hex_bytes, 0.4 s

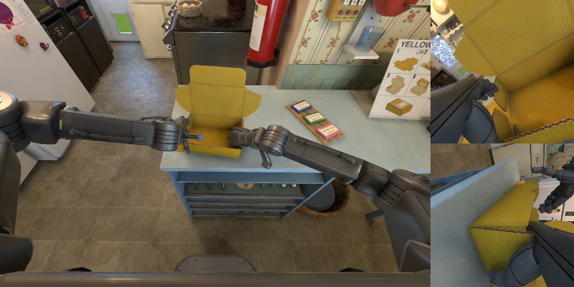R 92 520 406, 13 77 63, -99 4 15, 25, tips 13 21 104, 18 60 106, 4 57 105, -11 54 102, -23 55 92. L -98 477 389, 12 98 15, 11 14 -98, 81, tips 13 21 97, 18 -99 98, 3 -100 99, -10 -100 96, -23 -96 80. Base. Head 0 52. Camera 1344, 0 80 60, 100 0 0

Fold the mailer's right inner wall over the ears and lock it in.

7DD7F88156847E995CB0880080080080E80B802800800800800800800800800800800800800800800800000800800800800800800800800800800800800800800800800800800800800
